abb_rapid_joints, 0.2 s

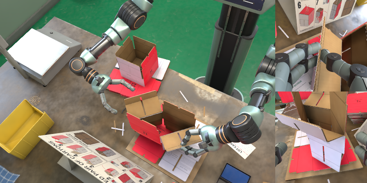R joints 46 20 32 81 -100 -7, 609 -220 237, 3 94 -35, 99 -8 -13, 104, tips 0 -61 146, 12 60 147, -12 60 147. L joints 29 1 80 41 -82 67, 652 93 243, 38 -64 -67, -54 -74 40, 0, tips 0 5 145, 12 -8 145, -12 -8 146. Torso joints 893. Base. Camera 943 203 1151, -37 -36 -85, -55 83 -12
T_ROB_R: MoveAbsJ [45.9,19.5,32.4,80.6,-100.1,-6.8], vmax, fine, tool0;
T_ROB_R: g_MoveTo 104.0;
T_ROB_R: Set_thumb [0.0,-61.2,145.6];
T_ROB_R: Set_index [11.5,59.7,146.7];
T_ROB_R: Set_middle [-11.5,60.0,146.5];
T_ROB_L: MoveAbsJ [28.9,0.8,80.1,41.2,-81.9,67.2], vmax, fine, tool0;
T_ROB_L: g_MoveTo 0.0;
T_ROB_L: Set_thumb [0.0,4.9,144.7];
T_ROB_L: Set_index [11.5,-7.9,145.3];
T_ROB_L: Set_middle [-11.5,-8.2,145.8];
Set_torso [893.5];
Set_base [0.0,0.0,0.0];

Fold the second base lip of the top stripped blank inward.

T_ROB_R: MoveAbsJ [45.9,19.5,32.2,80.5,-100.1,-6.8], vmax, fine, tool0;
T_ROB_R: g_MoveTo 103.7;
T_ROB_R: Set_thumb [0.0,-61.5,145.5];
T_ROB_R: Set_index [11.5,60.0,146.7];
T_ROB_R: Set_middle [-11.5,60.0,146.7];
T_ROB_L: MoveAbsJ [30.2,0.7,78.1,41.9,-82.7,65.3], vmax, fine, tool0;
T_ROB_L: Set_thumb [0.0,-23.1,126.7];
T_ROB_L: Set_index [11.5,18.3,129.3];
T_ROB_L: Set_middle [-11.5,16.2,131.9];
